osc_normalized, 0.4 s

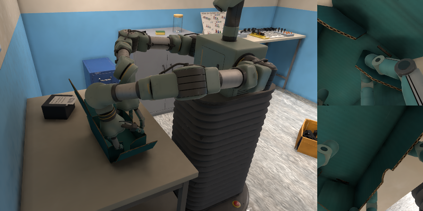R 499 15 65, -1 0 -100, -100 -8 1, 94, tips 0 -54 147, 47 28 147, -46 30 147. L 568 120 51, -24 -2 -97, 29 95 -10, 59, tips 0 1 144, 86 -49 138, -7 -10 141. Base. Camera 725 757 602, -38 -78 -50, -91 42 3

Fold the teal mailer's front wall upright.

[0.006, -0.002, 0.001, 0.000, 0.000, 0.000, -0.32, 0.000, 0.000, 0.000, 0.000, 0.000, 0.000, 0.000, 0.000, 0.000, 0.000, 0.000, 0.000, 0.000, 0.000, 0.000, 0.12, 0.000, 0.000, 0.000, 0.011, -0.004, -0.006, 0.000, 0.000, 0.000, 0.000, 0.000, 0.000]
